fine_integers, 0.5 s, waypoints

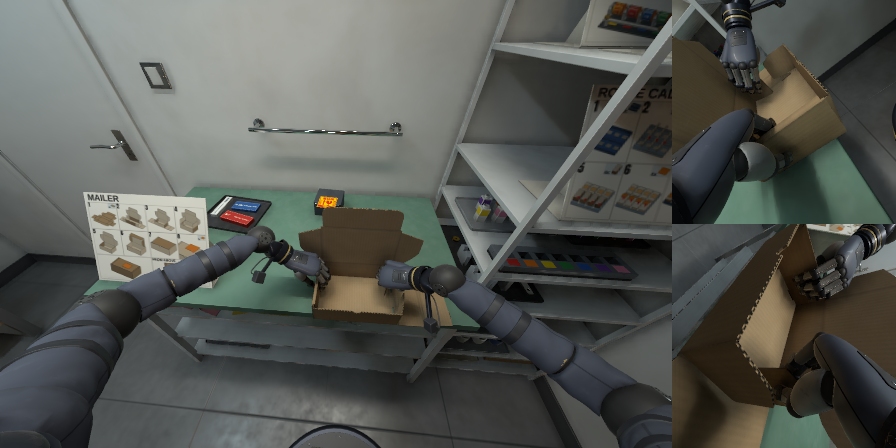R 542 -120 841, 51 -6 -86, 14 99 2, 0, tips 14 40 122, 20 52 126, 5 51 124, -12 49 120, -27 48 109. L 512 111 839, 0 -13 -99, -1 99 -13, 4, tips 16 -52 122, 21 -70 125, 4 -72 124, -13 -72 121, -28 -76 109. Base. Head 5 42. Camera 131 9 1442, 74 6 -67, 9 -100 0
54185,-12008,84085,1920,25971,-306,0,1412,3971,12246,1956,5233,12566,467,5069,12376,-1179,4922,11986,-2669,4790,10869,51216,11096,83923,165,-31336,2074,437,1632,-5178,12240,2066,-7048,12486,437,-7181,12358,-1255,-7221,12117,-2754,-7637,10895,0,0,0,854,7297

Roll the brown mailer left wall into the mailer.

53395,-12126,83836,1859,26186,-403,0,1833,6527,11018,1949,3431,11739,486,4553,12111,-1171,4877,11963,-2657,4777,10862,50892,10394,84095,127,-31321,2190,0,1764,-7390,11109,2040,-6112,12265,438,-6984,12307,-1265,-7057,12150,-2747,-7362,10994,0,0,-2,854,7297
